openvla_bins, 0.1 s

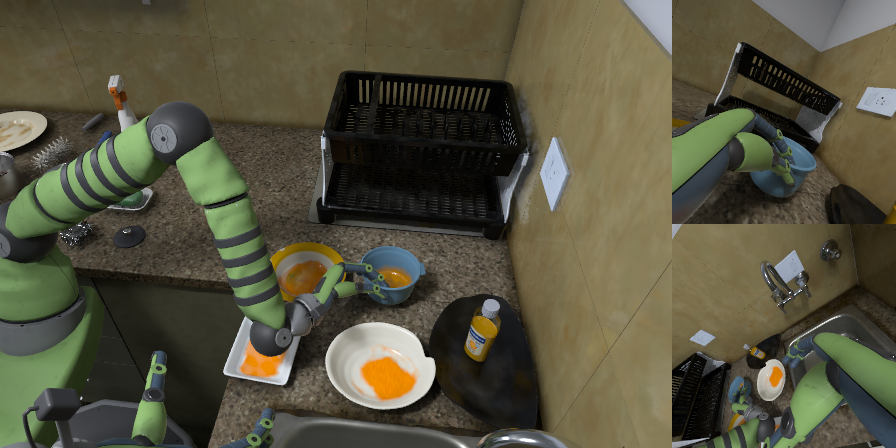R -141 188 552, 16 -27 95, 86 52 0, 118, tips 15 -28 141, 23 110 144, 6 110 144. L 92 136 1000, 89 19 41, 2 88 -47, 0, tips 14 -33 146, 23 -48 143, 6 -48 144. Camera 1714, 0 -73 -68

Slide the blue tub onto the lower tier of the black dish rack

128 128 128 128 128 128 255 128 128 128 128 128 128 128 128 128 127 116 124 131 122 121 0 128 128 128 128 128 128 128 128 128
